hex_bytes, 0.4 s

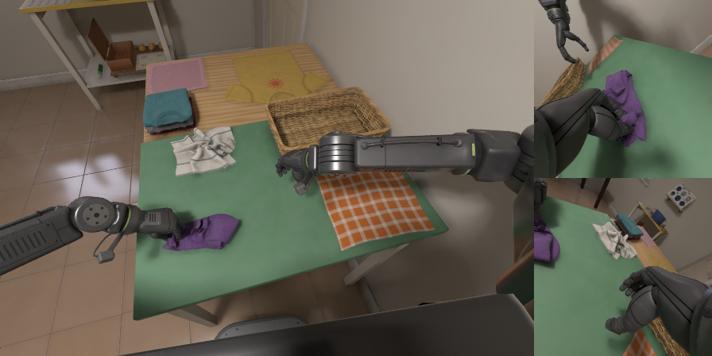R 59 509 349, 0 100 0, -61 1 79, 50, tips 13 8 105, 18 70 105, 3 70 105, -10 71 102, -23 73 91. L -242 597 230, 4 100 1, -96 4 -28, 1, tips 13 -33 105, 17 -47 106, 3 -46 105, -11 -38 102, -23 -40 92. Base. Head -8 55. Camera 1412, 0 82 57, 100 0 0

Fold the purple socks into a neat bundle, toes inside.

8038058018008008006208008008008008008008008008008008008008008008007F27B4702800800800FFF7F38388208067F080B800800800800800800800800800800800800800800
